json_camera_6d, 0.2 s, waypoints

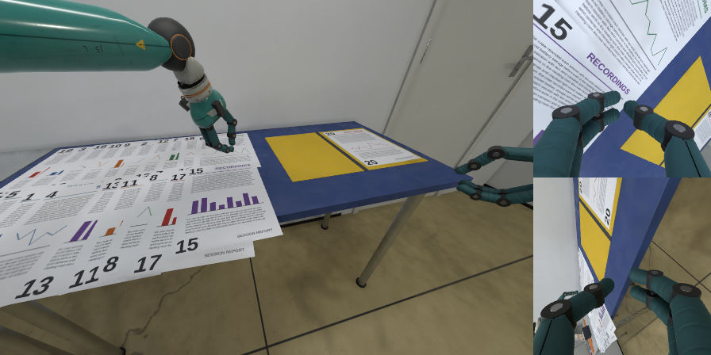R 409 1 361, -58 9 81, 38 91 17, 17, tips 0 -18 146, 12 16 146, -12 17 147. L -103 -93 485, 24 54 81, 48 -79 38, 3, tips 0 10 145, 12 -10 147, -12 -10 147. Base. Head 0 35. Camera 1044, 0 -82 -57
{"right": {"position": [0.409, 0.001, 0.361], "rotation": [0.722, -0.406, 0.560, 0.380, 0.910, 0.169], "gripper": 0.017, "thumb": [0.000, -0.018, 0.146], "index": [0.012, 0.016, 0.146], "middle": [-0.012, 0.017, 0.147]}, "left": {"position": [-0.103, -0.093, 0.485], "rotation": [-0.845, -0.298, 0.443, 0.480, -0.789, 0.384], "gripper": 0.003, "thumb": [0.000, 0.010, 0.145], "index": [0.012, -0.010, 0.147], "middle": [-0.012, -0.010, 0.147]}, "base": [0.000, 0.000, 0.000], "head": [0.000, 0.611]}

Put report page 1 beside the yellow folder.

{"right": {"position": [0.409, 0.001, 0.361], "rotation": [0.722, -0.406, 0.560, 0.381, 0.909, 0.168], "gripper": 0.018, "thumb": [0.000, -0.018, 0.145], "index": [0.012, 0.016, 0.146], "middle": [-0.012, 0.017, 0.147]}, "left": {"position": [-0.103, -0.093, 0.485], "rotation": [-0.845, -0.298, 0.444, 0.479, -0.789, 0.384], "gripper": 0.003, "thumb": [0.000, 0.010, 0.145], "index": [0.012, -0.010, 0.147], "middle": [-0.012, -0.010, 0.147]}, "base": [-0.021, 0.035, -0.016], "head": [0.001, 0.611]}
